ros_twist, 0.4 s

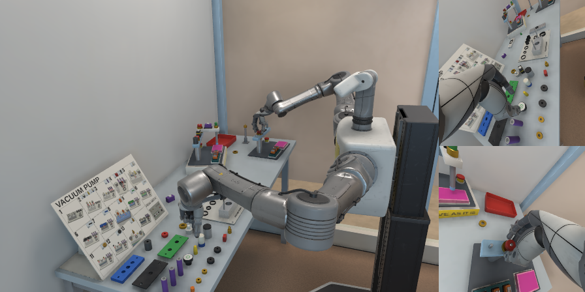R 552 -631 922, 3 0 -100, 78 -63 2, 29, tips 15 28 134, 26 73 135, 7 73 135, -11 44 71. L 545 376 932, 0 0 -100, -59 81 0, 18, tips 15 -27 134, 17 -75 135, 7 -47 80, -11 -44 71. Base. Camera 145 1240 1583, 31 -88 -36, -95 -31 -5

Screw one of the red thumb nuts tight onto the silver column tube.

right_twist: {linear: {x: 0.000, y: 0.000, z: 0.000}, angular: {x: 0.00, y: 0.00, z: 0.00}}
right_gripper: {position: 0.019}
right_thumb: {thumb_x: -0.002, thumb_y: 0.004, thumb_z: 0.000}
right_index: {index_x: 0.000, index_y: -0.010, index_z: 0.000}
right_middle: {middle_x: -0.002, middle_y: -0.006, middle_z: -0.001}
right_ring: {ring_x: 0.000, ring_y: 0.000, ring_z: 0.000}
left_twist: {linear: {x: 0.000, y: 0.000, z: 0.000}, angular: {x: 0.00, y: 0.00, z: 0.00}}
left_gripper: {position: 0.018}
left_thumb: {thumb_x: 0.000, thumb_y: 0.000, thumb_z: 0.000}
left_index: {index_x: 0.000, index_y: 0.000, index_z: 0.000}
left_middle: {middle_x: 0.000, middle_y: 0.000, middle_z: 0.000}
left_ring: {ring_x: 0.000, ring_y: 0.000, ring_z: 0.000}
cmd_vel: {linear: {x: 0.000, y: 0.000}, angular: {z: 0.000}}
